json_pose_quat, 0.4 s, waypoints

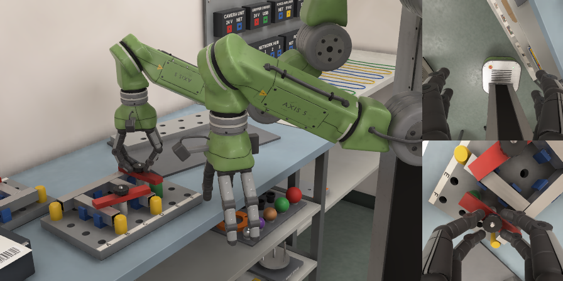R 474 -270 91, 0 0 -100, 97 -25 0, 22, tips 19 -19 146, 18 20 146, -18 19 147, -18 -19 146. L 373 109 154, 0 0 -100, 0 -100 0, 126, tips 18 74 147, 18 -74 147, -18 -74 147, -18 74 147. Base. Camera 603 869 606, -24 -90 -38, -96 26 -2
{"right": {"position": [0.474, -0.270, 0.091], "rotation": [0.000, 0.791, 0.611, 0.000], "gripper": 0.022, "thumb": [0.019, -0.019, 0.146], "index": [0.018, 0.020, 0.146], "middle": [-0.018, 0.019, 0.147], "ring": [-0.018, -0.019, 0.146]}, "left": {"position": [0.373, 0.109, 0.154], "rotation": [0.000, -1.000, 0.000, 0.001], "gripper": 0.126, "thumb": [0.018, 0.074, 0.147], "index": [0.018, -0.074, 0.147], "middle": [-0.018, -0.074, 0.147], "ring": [-0.018, 0.074, 0.147]}, "base": [0.000, 0.000, 0.000]}

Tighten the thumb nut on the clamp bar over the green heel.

{"right": {"position": [0.473, -0.269, 0.093], "rotation": [-0.001, 0.462, 0.887, -0.001], "gripper": 0.023, "index": [0.018, 0.019, 0.146], "middle": [-0.018, 0.020, 0.147], "ring": [-0.018, -0.020, 0.146]}}
